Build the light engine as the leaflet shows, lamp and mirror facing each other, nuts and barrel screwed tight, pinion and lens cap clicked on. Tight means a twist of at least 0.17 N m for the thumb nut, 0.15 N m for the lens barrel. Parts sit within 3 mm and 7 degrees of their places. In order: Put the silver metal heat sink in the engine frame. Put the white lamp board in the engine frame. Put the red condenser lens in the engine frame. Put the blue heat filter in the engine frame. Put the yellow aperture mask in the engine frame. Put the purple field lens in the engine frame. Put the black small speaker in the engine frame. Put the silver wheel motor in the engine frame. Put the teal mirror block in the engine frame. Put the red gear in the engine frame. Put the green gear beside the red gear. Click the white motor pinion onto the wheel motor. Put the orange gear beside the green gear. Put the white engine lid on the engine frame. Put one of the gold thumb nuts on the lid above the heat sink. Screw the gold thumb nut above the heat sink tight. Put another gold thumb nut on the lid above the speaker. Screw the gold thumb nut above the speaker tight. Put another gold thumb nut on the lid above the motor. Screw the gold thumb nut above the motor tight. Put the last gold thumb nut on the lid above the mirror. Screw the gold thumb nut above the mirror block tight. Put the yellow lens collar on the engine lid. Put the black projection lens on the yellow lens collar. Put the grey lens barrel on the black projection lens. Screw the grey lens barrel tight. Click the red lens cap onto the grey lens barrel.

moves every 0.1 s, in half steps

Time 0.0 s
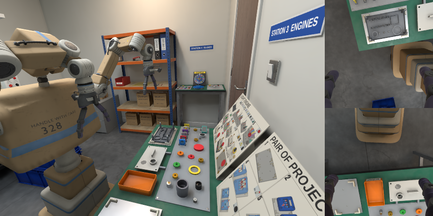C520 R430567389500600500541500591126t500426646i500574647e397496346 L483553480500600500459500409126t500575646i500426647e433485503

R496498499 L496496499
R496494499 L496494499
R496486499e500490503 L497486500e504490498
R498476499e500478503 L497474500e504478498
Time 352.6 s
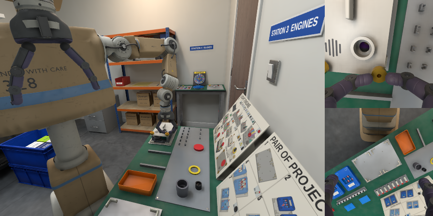C520 R448515329500600500576500565126t500426646i500574647e399444306 L504610439500600500597500475017t500517630i500484631e512493470

L497498503500610500500
L497498503500608500500
L497498503500606500500
L499498504500608500500
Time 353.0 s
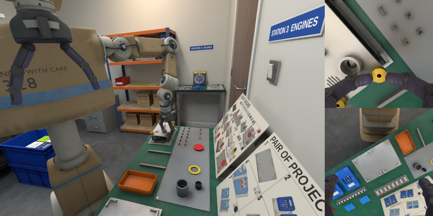C520 R448515329500600500576500565126t500426646i500574647e399444306 L504610439500600500551500414017t500517630i500484631e512493469

L500498503501608498500
L500498503501610498500
L499498502502608501500
L499498502502608501500
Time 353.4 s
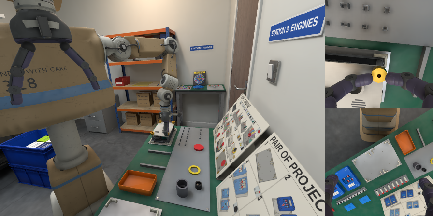C520 R448515329500600500576500565126t500426646i500574647e399444306 L505610440500600501476501403017t500517630i500484631e513493469

L499498502500608500500
L499498502500600500500
L499498502500564500500
L499498502500526500500
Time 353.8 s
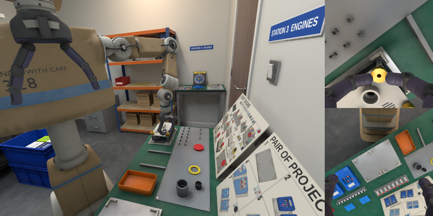C520 R448515329500600500576500565126t500426646i500574647e399444306 L505610440500600501421500439017t500517630i500484631e513493469

hold
hold
Lt500494498i500510495
L497498500500490500500t500498499i500504498
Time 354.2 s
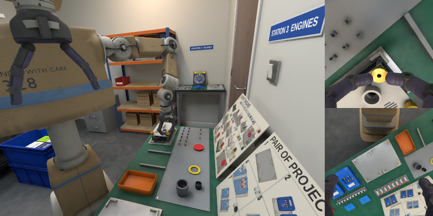C520 R448515329500600500576500565126t500426646i500574647e399444306 L505610440500600501420500440017t500517630i500484631e513493469

L497498500501456498500t500501500i500499500
L497498500500418497500t500503500i500497500
L497498500498396499500t500504500i500495500
L497498500500394500500
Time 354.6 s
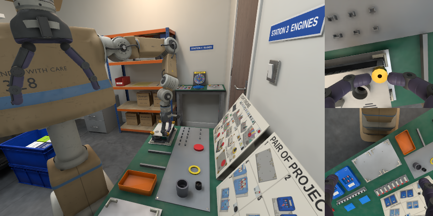C520 R448515329500600500576500565126t500426646i500574647e399444306 L505611440500600501467500406023t500521630i500481631e513493469

L496496499500394500500
L496496499500392497500
L494496500500392500500
L496498499500392500500
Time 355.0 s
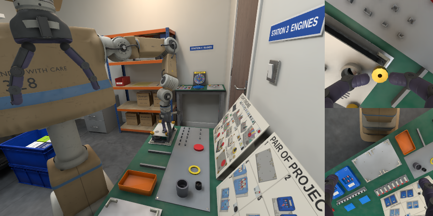C520 R448515329500600500576500565126t500426646i500574647e399444306 L504611440500600501543501410026t500522630i500479631e513493469

L497498500500390500500
L497498500498394499500
L497496500501392498500
L496496499501390498500
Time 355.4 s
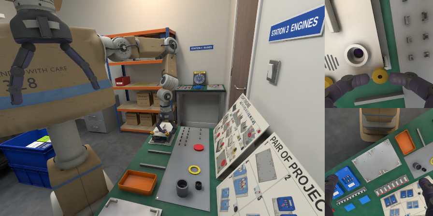C520 R448515329500600500576500565126t500426646i500574647e399444306 L504611440500600501590500457026t500522630i500479631e513493469

L497496497500390500500
L496498499498392499500
L498498499498390499500
L497498500500390500500
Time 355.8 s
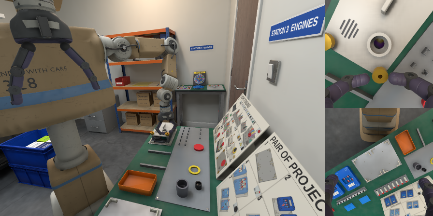C520 R448515329500600500576500565126t500426646i500574647e399444306 L504611439500600500590500543026t500522630i500479631e513493469

L498496499500392500500
L498496499500392500500
L498496499500394500500
L498498499500394500500
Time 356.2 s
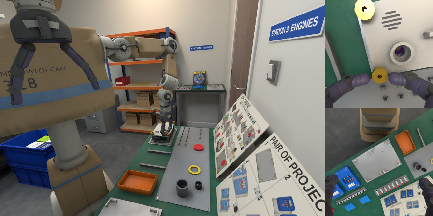C520 R448515329500600500576500565126t500426646i500574647e399444306 L505611439500600501534499594026t500522630i500479631e513494469

L497498500498392499500
L499498502500392497500
L499496502500392500500
L498496499500392500500
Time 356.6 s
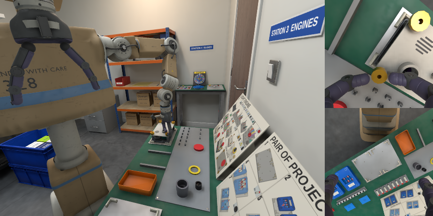C520 R448515329500600500576500565126t500426646i500574647e399444306 L505611439500600501458499591026t500522630i500479631e513494469

L497496500500394500500
L497498500500390500500
L499498502498392499500
L499496502500394497500
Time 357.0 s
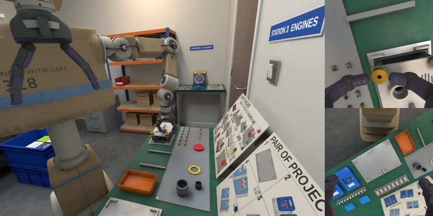C520 R448515329500600500576500565126t500426646i500574647e399444306 L505611439500600500406500535026t500522630i500479631e513494469

L497496503501392498500
L497496500500398500500
L497498500500436500500
hold
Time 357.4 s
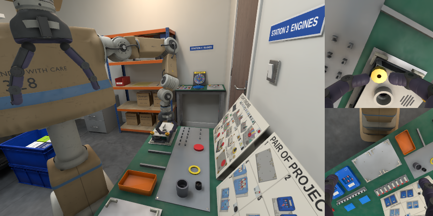C520 R448515329500600500576500565126t500426646i500574647e399444306 L505611439500600501402500478026t500522630i500479631e513493469

L497498500500496500500
hold
Lt500494500i500505500
hold
L499496502498502499500t500495500i500505500
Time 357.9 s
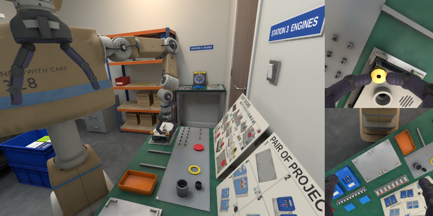C520 R448515329500600500576500565126t500426646i500574647e399444306 L505611439500600501403500478019t500518630i500482631e513494469

L500496500500504497500t500501500i500505500
L500498500501510498500t500499498i500505497
L498498499500544500500t500495496i500508495
L497498500499580502500t500492495i500511493
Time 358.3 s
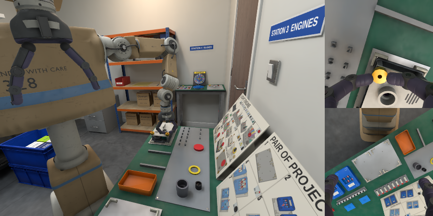C520 R448516329500600500576500565126t500426646i500574647e399444306 L505611439500600501400500499017t500519630i500485630e513494469

L497496500500600500500
L497496500500606500500t500491496i500512494
L497496500500608500500
L497496500500608500500
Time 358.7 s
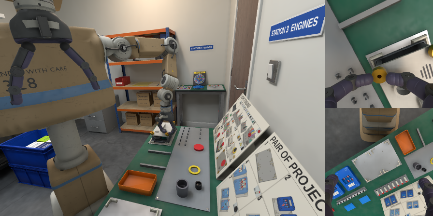C520 R448515329500600500576500565126t500426646i500574647e399444306 L505611439500600500427500569017t500518630i500484631e513493469

L497496500500608500500
L497496500502608501500
L497496500502608501500
L497496500500608500500
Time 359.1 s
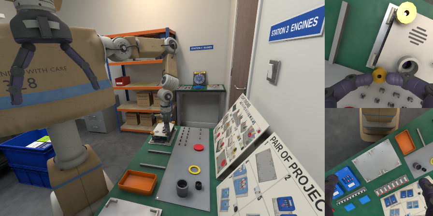C520 R448515329500600500576500565126t500426646i500574647e399444306 L505611439499600501488499599017t500518630i500484631e513494469

L496496499500608500500
L494496500500608500500
L496496502500610500500
L496496502500608500500
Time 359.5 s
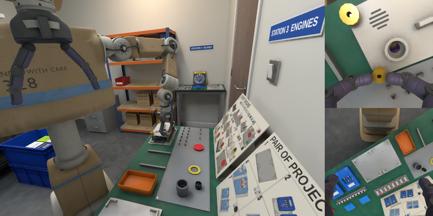C520 R448515329500600500576500565126t500426646i500574647e399444306 L505611439500600501569500573017t500518630i500484631e513493469

L497496500500608500500
L497496500500606500500
L496496502500608500500
L496496502500608500500
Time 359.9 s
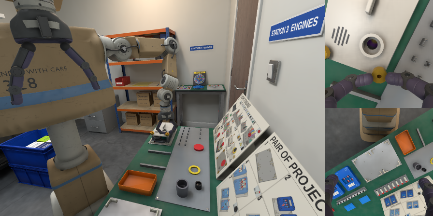C520 R448515329500600500576500565126t500426646i500574647e399444306 L504611439500600500600500504017t500518630i500484631e513493469

L497496500502610501500
L499496502502608501500
L499496502500608500500
L499496502500608500500
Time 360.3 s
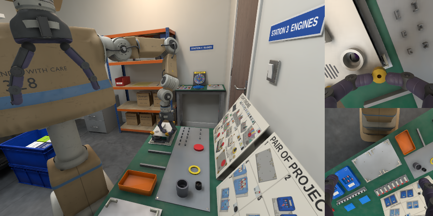C520 R448515329500600500576500565126t500426646i500574647e399444306 L505611440500600501573501432017t500518630i500484631e513493469

L499496502500606500500
L499496502500606500500
L499496502500608500500
L499496502500610500500
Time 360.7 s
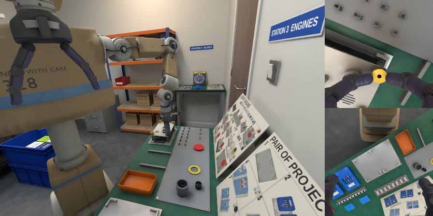C520 R448516329500600500576500565126t500426646i500574647e399444306 L505611440500600501504501400017t500518630i500484631e513493469

L499496502500610500500
L499496502500608500500
L499496502500608500500
L499496502500602500500
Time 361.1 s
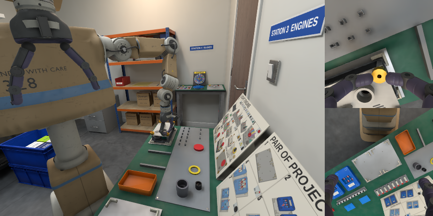C520 R448515329500600500576500565126t500426646i500574647e399444306 L505611439500600501433501426017t500518630i500484631e513493469

L499496502500566500500
L499496502500526500500
hold
hold
L499496502500498500500t500494497i500510495
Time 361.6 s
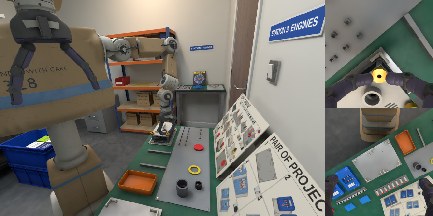C520 R448515329500600500576500565126t500426646i500574647e399444306 L505611439500600501419501441017t500518630i500484631e513493469

L499496502500490500500t500498499i500503499
L499496502500454500500t500501500i500499500
L496496502500418500500t500503500i500496500
L496496502501398498500t500505500i500494500
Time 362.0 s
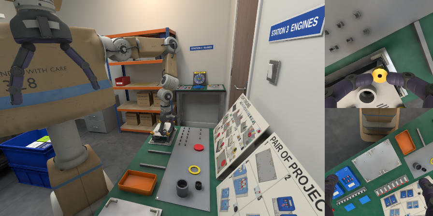C520 R448515329500600500576500565126t500426646i500574647e399444306 L505611440500600501441500419019t500519631i500484631e513493469

L497498500501394498500
L496498499500392500500t500501500
L496496499498392499500
L496496499500392497500
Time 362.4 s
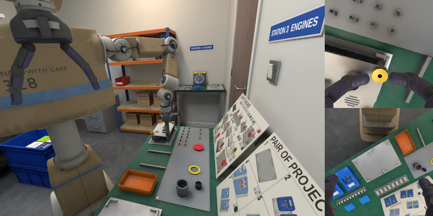C520 R448516329500600500576500565126t500426646i500574647e399444306 L505611440500600501514501401027t500522631i500479631e513493469

L496498499500390500500t500499499i500500499
L496498499500390500500
L497496500500392500500
L497496500501392498500
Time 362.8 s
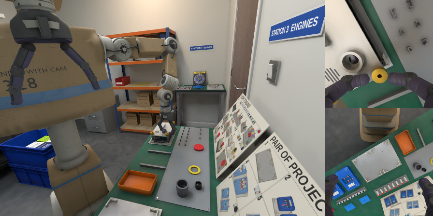C520 R448516329500600500576500565126t500426646i500574647e399444306 L505611440500600501580501440026t500521630i500479630e513493469

L497498500501392498500
L496498499498392499500
L496496499498392499500
L498496499500394500500
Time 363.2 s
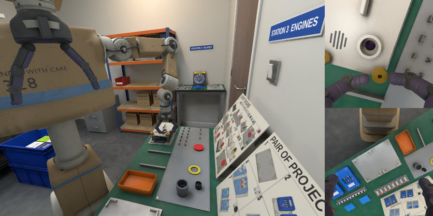C520 R448515329500600500576500565126t500426646i500574647e399444306 L504611439500600501599500515026t500521630i500479630e513493469

L498498499500394500500
L498498499500390500500
L498496499501390498500
L498496499501392498500
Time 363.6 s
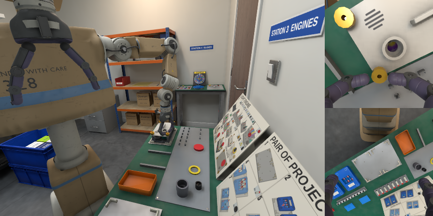C520 R448515329500600500576500565126t500426646i500574647e399444306 L505611439500600501560499580026t500521630i500479630e513493469

L498498499498392499500
L497498500498392499500
L499496502500392500500
L500496500500392500500
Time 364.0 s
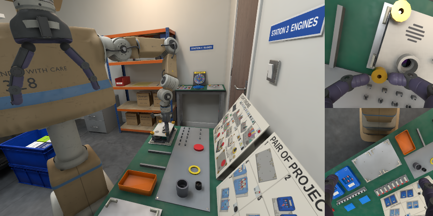C520 R448515329500600500576500565126t500426646i500574647e399444306 L505611439500600501486499599026t500521630i500479630e513493469

L500496500500392497500
L497498500500390497500
L497498500500394500500
L497498500500392500500
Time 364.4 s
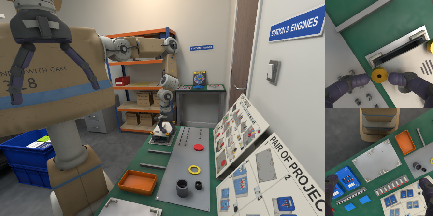C520 R448515329500600500576500565126t500426646i500574647e399444306 L505611439500600501420499561026t500521630i500479630e513493469

L499496502500392500500
L497496503498392499500
L499496502500398497500
L497498500501434498500
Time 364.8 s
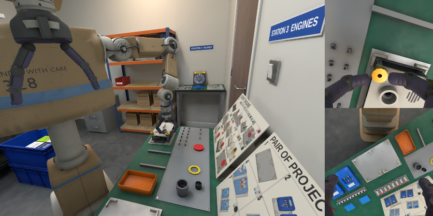C520 R448515329500600500576500565126t500426646i500574647e399444306 L505611439500600500400500497026t500521630i500479630e513493469

hold
L497496500500496500500
hold
Lt500496500i500505500
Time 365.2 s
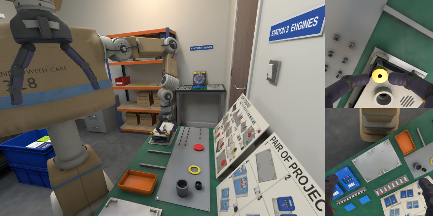C520 R448515329500600500576500565126t500426646i500574647e399444306 L505611439500600501403500477026t500521630i500479630e513493469

L496498502500502500500
Lt500496500i500505500
L497498500500504500500t500497500i500505500
L497496500500510500500i500505500
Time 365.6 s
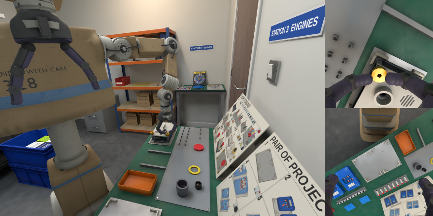C520 R448515329500600500576500565126t500426646i500574647e399444306 L505611440500600501402500479016t500517630i500484631e513493469

L497498500500542500500t500497500i500499500
L496498499500580500500t500497500
L497498497500600500500t500497500
L498498499500606500500t500497501i500499500
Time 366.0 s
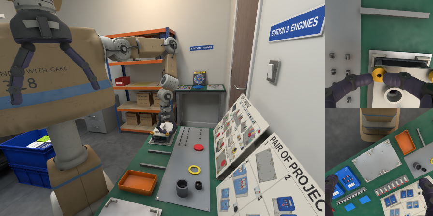C520 R448515329500600500576500565126t500426646i500574647e399444306 L505611439500600501404500527013t500513629i500483631e513493469

L498498499500606500500t500497501
L497498500499606502500t500497501
L497498500499610502500t500497500
L497498500500610500500t500497500
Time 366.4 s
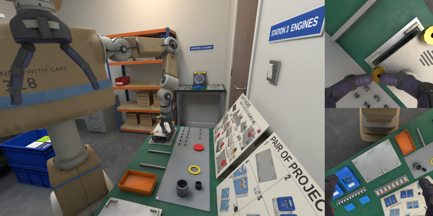C520 R448515329500600500576500565126t500426646i500574647e399444306 L505611439500600500450500587009t500509630i500483631e513493469

L497498500501608498500
L497498500500608500500t500497501
L496498499502608501500
L497498500502608501500t500500499i500505498
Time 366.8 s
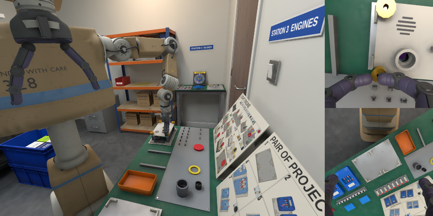C520 R448515329500600500576500565126t500426646i500574647e399444306 L505611439500600501525499597006t500505630i500483631e513493469

L497498500500610500500t500498497i500510495
L496498502500610500500t500495496i500514493
L496498505500610500500t500496497
L497498503500608500500t500497499
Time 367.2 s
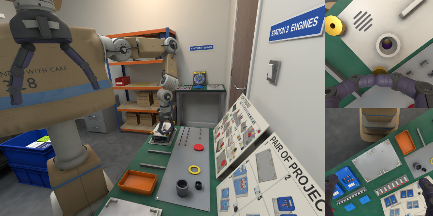C520 R448515329500600500576500565126t500426646i500574647e399444306 L505611439500600501586500550000t500503627i500490627e513493469

L496498502500588500500t500496499i500507497
L496496499500546500500t500501503i500502503
L497496500500514500500
Li500503502
